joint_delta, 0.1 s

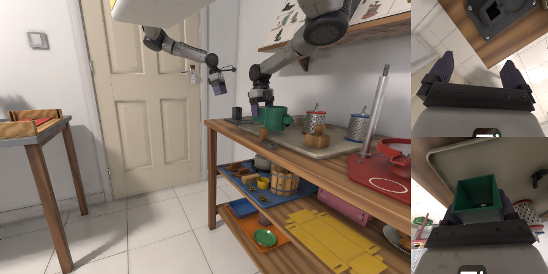R joints 65 1 -104 72 68 -81 -3, 461 46 816, -3 -20 -98, 99 -15 0, 63. L joints 51 67 -78 105 76 -54 -19, 465 353 892, 18 -26 -95, -82 -57 0, 94. Torso joints 416. Base. Camera -192 -506 953, 52 81 -29, 84 -54 0

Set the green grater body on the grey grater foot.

R521505498523518486511490 L501500500500500499500500 T499 B500500500
